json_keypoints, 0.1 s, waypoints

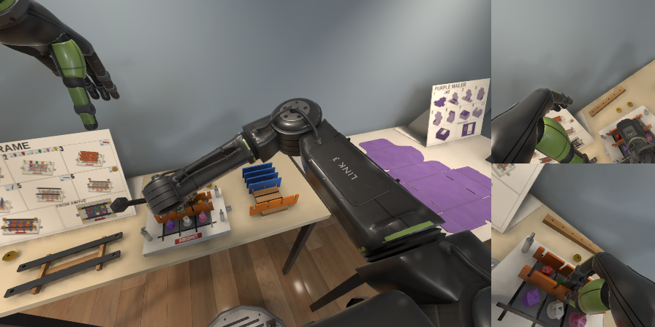R 457 76 73, 0 -1 -100, 100 -6 0, 0, tips 15 39 124, 24 54 126, 7 55 125, -10 43 56, -22 41 51. L 443 128 424, 0 0 -100, -100 0 0, 96, tips 15 12 123, 21 -106 124, 4 -106 125, -13 -107 122, -28 -104 102. Base. Camera 102 -23 549, 70 -22 -68, -29 -96 0
{"right": {"points": [457.3, 77.0, 192.7, 447.2, 76.5, 72.7, 467.6, 75.2, 72.7], "thumb": [15.1, 39.1, 124.4], "index": [24.2, 53.9, 125.8], "middle": [6.9, 55.1, 124.9], "ring": [-10.1, 42.7, 56.1], "little": [-21.8, 41.5, 51.1]}, "left": {"points": [443.3, 128.0, 544.1, 385.1, 127.8, 424.2, 501.1, 127.9, 423.9], "thumb": [15.1, 12.0, 123.1], "index": [21.1, -105.7, 124.2], "middle": [4.0, -106.2, 125.3], "ring": [-12.5, -106.9, 121.5], "little": [-28.1, -104.4, 102.2]}, "base": [0.0, 0.0, 0.000]}

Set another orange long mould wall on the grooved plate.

{"right": {"points": [456.7, 76.9, 188.1, 446.9, 76.0, 68.1, 467.3, 74.7, 68.2], "thumb": [17.0, 51.2, 120.4], "index": [22.3, 46.5, 123.0], "middle": [5.4, 50.2, 122.3], "ring": [-10.6, 42.2, 56.2], "little": [-21.4, 41.5, 51.0]}, "left": {"points": [443.4, 128.0, 544.0, 385.2, 127.9, 424.0, 501.2, 128.1, 423.9]}, "base": [0.1, 0.4, 0.000]}
